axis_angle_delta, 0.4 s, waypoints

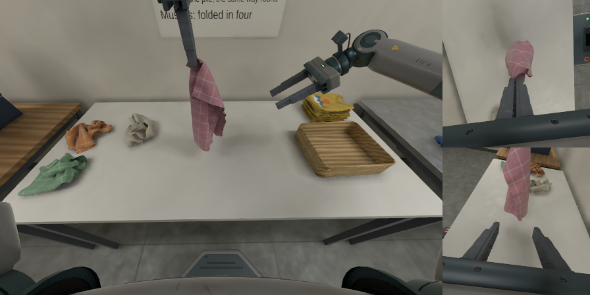R 615 -198 286, -2 82 -58, 100 3 1, 70. L 595 78 416, 7 -7 -100, -100 -1 -7, 2. Base. Head 0 49. Camera 134 -1 575, 66 0 -75, 0 -100 0

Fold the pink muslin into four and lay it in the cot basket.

right position: 0.0 0.0 0.0
left position: 0.1 0.1 0.1; rotation: -0.09 0.09 -0.99 0.9; gripper: 0.0
base: 0.0 0.0 0.0
head: 0.0 -0.2
